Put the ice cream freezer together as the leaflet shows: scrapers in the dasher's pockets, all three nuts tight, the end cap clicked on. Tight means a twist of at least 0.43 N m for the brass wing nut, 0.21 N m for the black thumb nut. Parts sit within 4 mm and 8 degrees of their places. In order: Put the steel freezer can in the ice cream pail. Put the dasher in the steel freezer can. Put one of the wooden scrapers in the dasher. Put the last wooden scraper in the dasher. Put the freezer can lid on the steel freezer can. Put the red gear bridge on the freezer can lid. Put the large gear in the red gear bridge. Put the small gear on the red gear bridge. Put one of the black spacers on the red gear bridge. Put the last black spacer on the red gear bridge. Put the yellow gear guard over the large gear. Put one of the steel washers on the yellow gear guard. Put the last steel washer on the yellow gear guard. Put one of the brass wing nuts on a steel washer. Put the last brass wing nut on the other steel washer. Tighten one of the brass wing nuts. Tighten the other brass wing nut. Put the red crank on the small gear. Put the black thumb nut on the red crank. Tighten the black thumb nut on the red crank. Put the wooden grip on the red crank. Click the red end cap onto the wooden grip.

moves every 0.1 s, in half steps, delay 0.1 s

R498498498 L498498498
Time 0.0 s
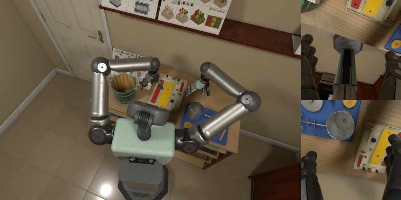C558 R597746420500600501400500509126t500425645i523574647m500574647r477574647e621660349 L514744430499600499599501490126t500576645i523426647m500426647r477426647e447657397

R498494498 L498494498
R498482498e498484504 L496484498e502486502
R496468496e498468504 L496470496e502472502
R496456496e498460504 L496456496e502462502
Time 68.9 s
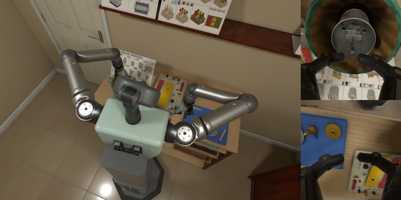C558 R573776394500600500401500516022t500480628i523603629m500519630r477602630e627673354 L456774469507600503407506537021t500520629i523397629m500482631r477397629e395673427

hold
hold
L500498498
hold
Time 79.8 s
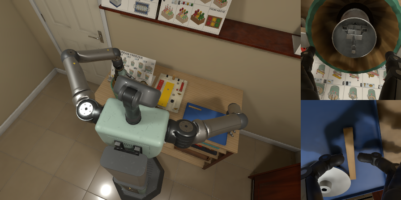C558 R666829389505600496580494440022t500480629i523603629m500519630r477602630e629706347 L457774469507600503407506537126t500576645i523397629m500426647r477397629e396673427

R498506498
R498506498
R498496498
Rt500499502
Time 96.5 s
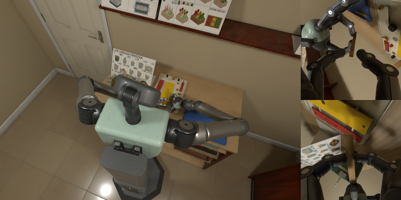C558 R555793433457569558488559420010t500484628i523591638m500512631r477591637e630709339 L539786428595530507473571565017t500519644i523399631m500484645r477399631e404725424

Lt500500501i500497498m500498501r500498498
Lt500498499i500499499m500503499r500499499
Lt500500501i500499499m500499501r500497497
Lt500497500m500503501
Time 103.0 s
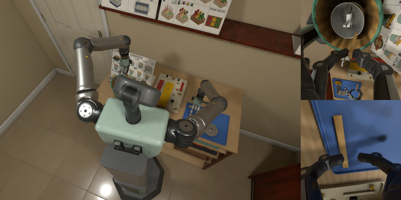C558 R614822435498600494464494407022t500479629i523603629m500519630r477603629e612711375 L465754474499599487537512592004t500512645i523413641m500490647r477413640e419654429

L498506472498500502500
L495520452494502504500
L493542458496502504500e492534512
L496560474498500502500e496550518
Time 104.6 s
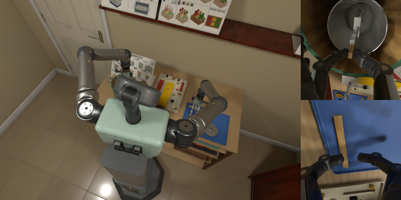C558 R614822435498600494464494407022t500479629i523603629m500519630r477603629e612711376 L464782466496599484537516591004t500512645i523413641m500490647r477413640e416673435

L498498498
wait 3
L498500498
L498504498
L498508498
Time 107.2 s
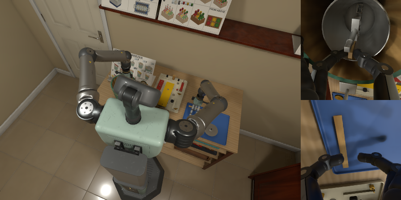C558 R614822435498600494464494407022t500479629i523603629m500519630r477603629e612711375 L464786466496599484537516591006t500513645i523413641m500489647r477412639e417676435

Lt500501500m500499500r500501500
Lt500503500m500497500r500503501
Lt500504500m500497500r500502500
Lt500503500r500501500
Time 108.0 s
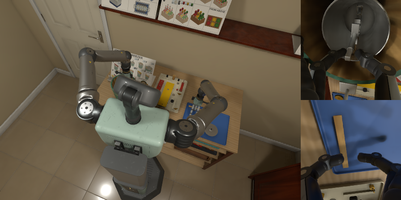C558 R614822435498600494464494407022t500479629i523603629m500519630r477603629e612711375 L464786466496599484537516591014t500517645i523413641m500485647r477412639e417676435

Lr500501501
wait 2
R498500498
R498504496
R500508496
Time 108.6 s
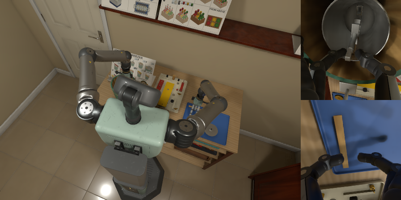C558 R614823435498600494464494407022t500479629i523603629m500519630r477603629e611711376 L464786466496599484537516591014t500517645i523413641m500485647r477412640e417676435

R500508496
R498508496
R498510496
R498508496
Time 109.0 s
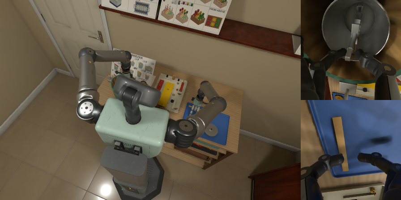C558 R614825434498600494464494407022t500479629i523603629m500519630r477603629e610713376 L464786466496599484537516591014t500517645i523413641m500485647r477412640e417676435

R500508496
R500508498
R498508498
R498508496
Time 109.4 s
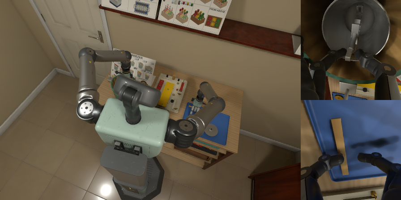C558 R614828434498600494464494407022t500479629i523603629m500519630r477603629e609714377 L464786466496599484537516591014t500517645i523413641m500485647r477412640e417676435

R500508496
R498496496t500500501
Lr500501501
hold
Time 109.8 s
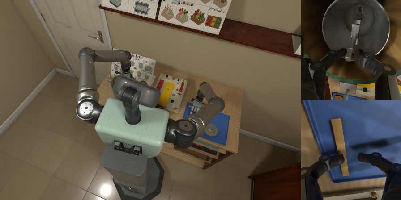C558 R614828434498600494464494407022t500479629i523603629m500519630r477603629e609715376 L464786466496599484537516591014t500517645i523413641m500485647r477412640e417676435

hold
Lr500501500
Lr500502500
R500498496 Lr500500499
R500500496500498500500 Lr500501500
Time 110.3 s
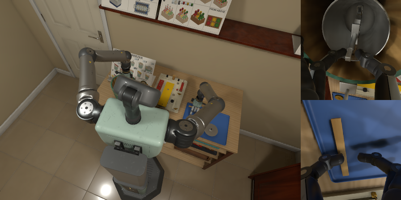C558 R614828434498600494464494407022t500479629i523603629m500519630r477603629e609715376 L464786466496599484537516591014t500517645i523413641m500485647r477412639e417676435

R500502496 Lr500502501
R496502490 Lr500501501
R494500482 Lr500502502
R494500476
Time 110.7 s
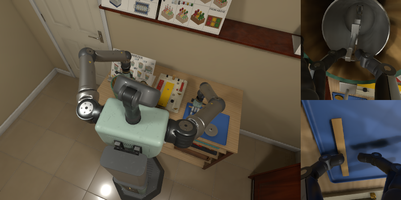C558 R614828433498600494464494407022t500480629i523603629m500519630r477603629e611714375 L464786466496599484537516591014t500517645i523413641m500485647r477412639e417676435

R494498476 Lr500501501
R492498476
R492500476
R494500478
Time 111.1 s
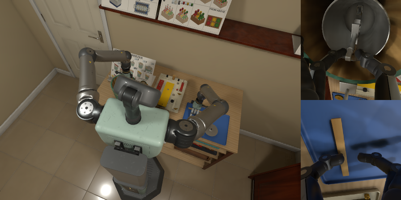C558 R613828429498600494464494407022t500480629i523603629m500519630r477603629e614714372 L464786466496599484537516591014t500517645i523413641m500485647r477412640e417676435

R494498480t500499501
R496498484
hold
hold
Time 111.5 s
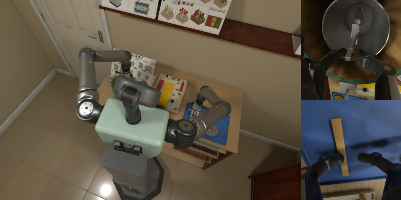C558 R612828425498600494464494407022t500479629i523603629m500519630r477603629e616713369 L464786466496599484537516591014t500517645i523413641m500485647r477412640e417676435

hold
R510482508
R520466516
R518472516
R512486512
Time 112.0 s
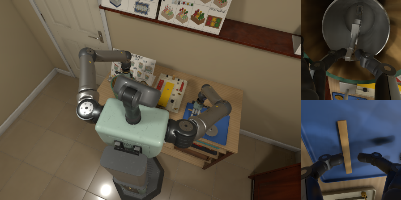C558 R615824428498600494464494407022t500479629i523603629m500519630r477603629e616711370 L464786466496599484537516591014t500517645i523413641m500485647r477412640e417676435

Rt500500499
Lr500501500
hold
hold
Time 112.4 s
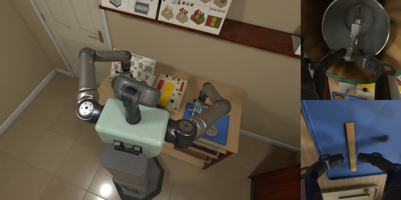C558 R616823429498600494464494407022t500479629i523603629m500519630r477603629e615711371 L464786466496599484537516591014t500517645i523413641m500485647r477412640e417676435

R500500496
R500504494 Lr500502501
R498506492
R498506492
R500506492500498500500
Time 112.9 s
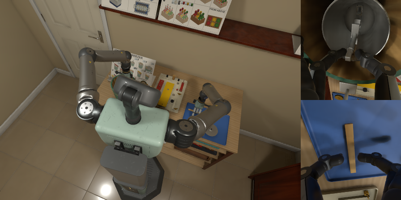C558 R617824428498600494464494407022t500479629i523603629m500519630r477603629e616712370 L464786466496599484537516591014t500517645i523413641m500485647r477412640e417676435

R500506494 Lr500503502
R498506498
R496508498
R498508498 Lr500502501
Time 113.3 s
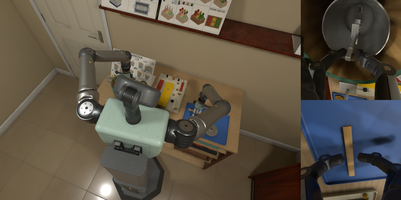C558 R617826428498600494465493406022t500479629i523603629m500519630r477603629e615713370 L464786466496599484537516591014t500517645i523413641m500485647r477413640e417676435

R500508498
R498508498 Lr500501501
R498508496 Lr500502502
R498506498
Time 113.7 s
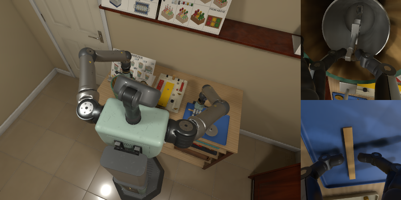C558 R617829428498600494465493406022t500479629i523603629m500519630r477603629e614714371 L464786466496599484537516591014t500517645i523413641m500485647r477412640e417676435

R498506498 Lr500502501
R498508498 Lr500501501
R498508498
R498496496t500500501
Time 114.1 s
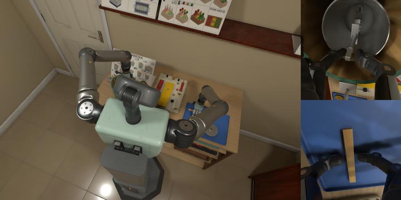C558 R617830428498600494465494406021t500480627i523603629m500519630r477603629e613715371 L464786466496599484537516591014t500517645i523413641m500485647r477412640e417676435

Rt500499502 Lr500500499
hold
L498498498
Lr500502501
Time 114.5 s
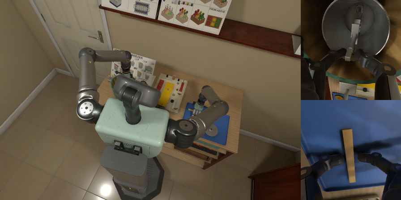C558 R617830428498600494465494406022t500479628i523603629m500519630r477603629e614715371 L464786466496599484537516591014t500517645i523413641m500485647r477412639e417676435

Lr500501501
Rt500503500m500498500
Rt500505500m500496500
hold
R498498498t500504500m500496500
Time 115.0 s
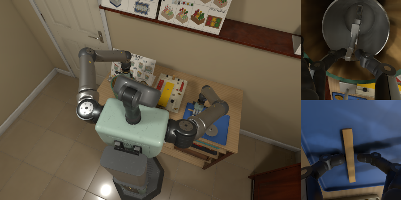C558 R617830428498600494465494406017t500482629i523603629m500517630r477603629e614715371 L464786466496599484537516591014t500517645i523413641m500485647r477412640e417676435

Rt500503500m500496500
Rt500503500m500496500
Rt500503500m500499500
R498500498t500500499i500498501m500498499r500499501
Ri500495504r500495505
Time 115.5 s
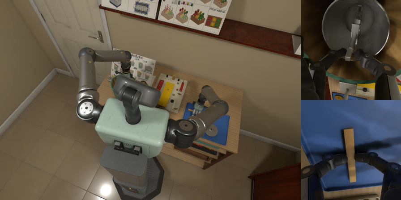C558 R617830428498600494465494406011t500485629i523603629m500514631r477603629e614715371 L464786466496599484537516591014t500517645i523413641m500485647r477412640e417676435

Rt500501499i500494505m500496498r500494505
Rm500496499r500494505
R498500498t500501500i500495504r500496503
Ri500494504r500495503
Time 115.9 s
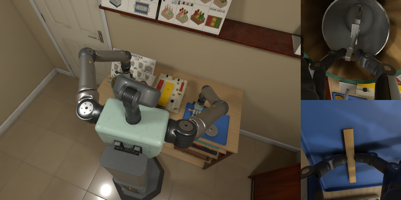C558 R617830428498600494465494406010t500485628i523597634m500513630r477597634e614715371 L464786466496599484537516591014t500517645i523413641m500485647r477412640e417676435

hold
R498502498r500496503
hold
hold
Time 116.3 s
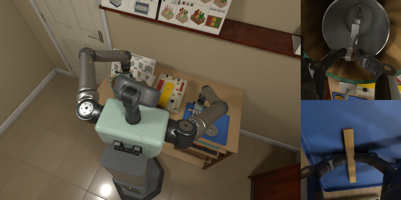C558 R617830428498600494465494406010t500485628i523592637m500513630r477592637e613715371 L464786466496599484537516591014t500517645i523413641m500485647r477412640e417676435

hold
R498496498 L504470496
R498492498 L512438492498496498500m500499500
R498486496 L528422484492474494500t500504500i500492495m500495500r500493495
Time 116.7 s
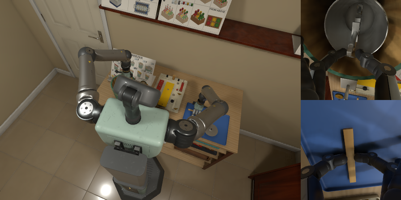C558 R617830428498600494465493406010t500485629i523592637m500513630r477591638e614715371 L465780466497599484536516592014t500517645i523413641m500485647r477412640e416673434

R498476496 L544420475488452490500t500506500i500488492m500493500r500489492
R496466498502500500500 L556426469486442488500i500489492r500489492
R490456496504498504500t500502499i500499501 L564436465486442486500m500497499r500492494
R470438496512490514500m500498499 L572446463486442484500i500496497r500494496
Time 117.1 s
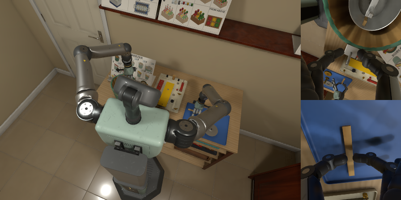C558 R616823428497600495466495406007t500485628i523591637m500510630r477591638e617711368 L478764460513596477499524597025t500522645i523403634m500479647r477402632e411671433

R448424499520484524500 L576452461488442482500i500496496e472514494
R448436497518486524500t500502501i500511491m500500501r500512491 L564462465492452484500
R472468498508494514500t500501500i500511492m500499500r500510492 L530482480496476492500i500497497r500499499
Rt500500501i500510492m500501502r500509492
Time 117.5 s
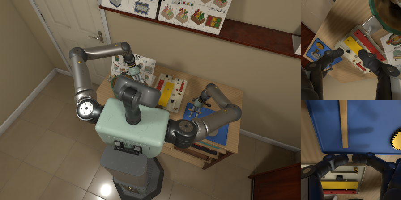C558 R607811427483598506475501403005t500487628i523598633m500509630r477599632e625706358 L491756453530593478471531591026t500523645i523399630m500479646r477398630e405673432

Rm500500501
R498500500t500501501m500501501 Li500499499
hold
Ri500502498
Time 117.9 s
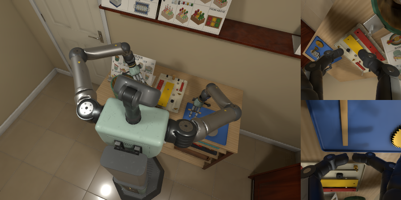C558 R606812428482598505475501403005t500487629i523599633m500510631r477598633e625706358 L491757454530593478471531590026t500523645i523398629m500479646r477397629e405673432

R502502496500502498500t500498500m500503500r500504496
R514518500494506492500t500494500i500502498m500506500
R526534502488508486500t500492500m500509500
R534542502486510482500m500507500r500507494
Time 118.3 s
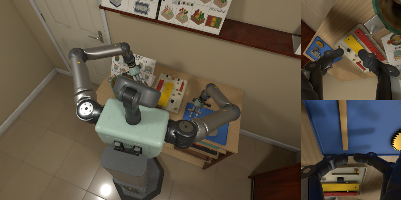C558 R610816428488599501471498404013t500484629i523597634m500515631r477598633e622708362 L491756453530593478471531590026t500523645i523398629m500479646r477397629e405673432

R532540502488510482500i500502498
R522526500492508486500r500504496
R510512496494504492500i500503497
Rt500499500
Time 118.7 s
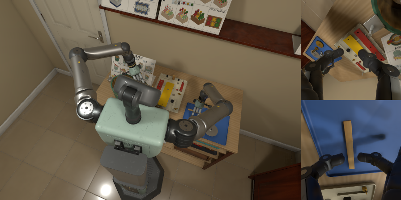C558 R616822428497600494465494407021t500480629i523595636m500519631r477601631e617711369 L491756454530593478471531590026t500523645i523398629m500479646r477397629e405673432

Ri500505496r500504497
R500498498r500504496
hold
R498500500i500504496r500501499
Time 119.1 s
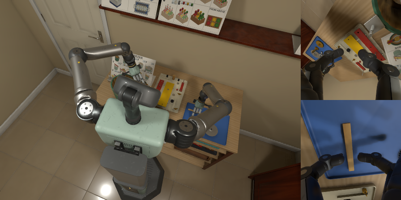C558 R616822428497600494465494407022t500480629i523599633m500519631r477602629e616711369 L491756454530593478471531590026t500523645i523398629m500479646r477397629e405673432

R498504498i500504496
R498506496500498500500
R498508496
R498508498
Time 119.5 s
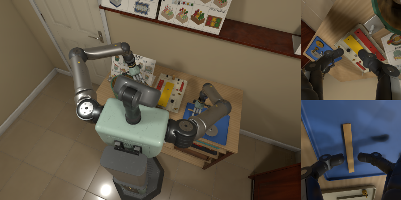C558 R616824428497600494466493406022t500480629i523599633m500519631r477603629e616712370 L491756454530593478471531590026t500523645i523398629m500479646r477397629e405673432

R498508498
R498508498
R498510498
R498510498
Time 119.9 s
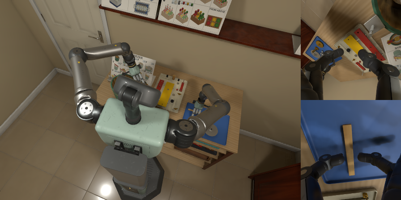C558 R616827428497600494466493406022t500480629i523599633m500519631r477603629e615713371 L491756454530593478471531590026t500523645i523398629m500479646r477397629e405673432

R500508498
R498508498
R498508498
R498508498
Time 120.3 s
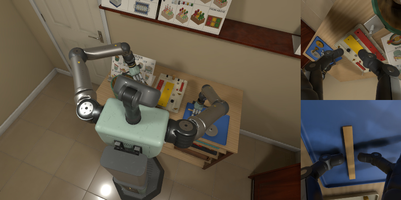C558 R616829428497600494466493406022t500480629i523599633m500519631r477603629e614715371 L491756454530593478471531590026t500523645i523398629m500479646r477397629e405673432

R498508498
R498508496
R498496496
hold
